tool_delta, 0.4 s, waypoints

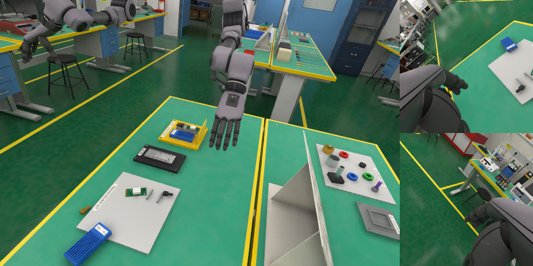R -574 331 891, 0 100 0, -100 0 -4, 96, tips 15 -12 123, 26 105 124, 5 106 125, -16 106 122, -40 102 103. L 107 403 603, 0 100 0, 28 0 96, 96, tips 15 12 123, 26 -105 124, 5 -106 125, -16 -106 122, -40 -102 103. Base. Camera 641, 6 56 83, 99 -11 0

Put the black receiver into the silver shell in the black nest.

R500500500500500500475t500500500i500499500m500437455r505433452l513435471 L500500500
